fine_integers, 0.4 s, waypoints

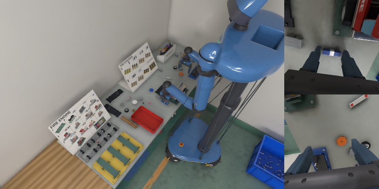R 380 -216 117, 0 0 -100, 100 -1 0, 94. L 347 156 21, -1 0 -100, -100 6 1, 51. Base. Camera -128 1117 1444, 38 -50 -78, -80 -61 0
38024,-21556,11670,22290,22086,15,9400,34743,15649,2068,21459,-22902,-119,5073,0,0,0

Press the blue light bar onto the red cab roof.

37998,-21558,11672,22290,22087,17,9400,34727,15647,1482,21438,-22920,34,3358,3,13,2
